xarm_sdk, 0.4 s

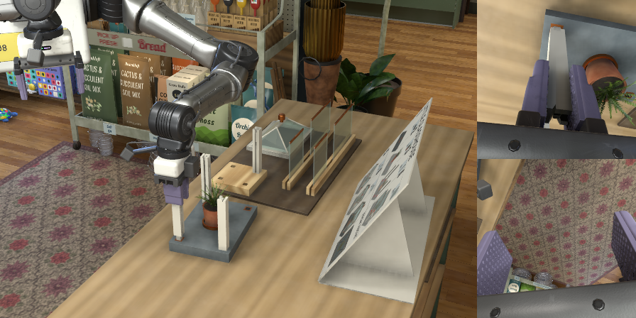R 516 50 390, 0 0 -100, 0 -100 0, 94. L 560 268 136, 0 0 -100, -81 59 0, 17. Base. Camera 1707 65 840, -85 25 -47, 29 96 -1
right.set_servo_cartesian([515.9, 49.8, 390.1, -180.0, -0.1, -0.1])
right.set_gripper_position(850)
left.set_servo_cartesian([560.3, 268.0, 136.0, -180.0, 0.0, -125.9])
left.set_gripper_position(157)
base.move(0.0, 0.0, 0.0)

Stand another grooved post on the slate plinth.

right.set_servo_cartesian([515.8, 49.7, 390.1, -180.0, -0.1, -0.1])
left.set_servo_cartesian([560.5, 267.9, 121.4, -180.0, -0.1, -125.9])
left.set_gripper_position(0)
base.move(0.1, -0.2, 0.0)
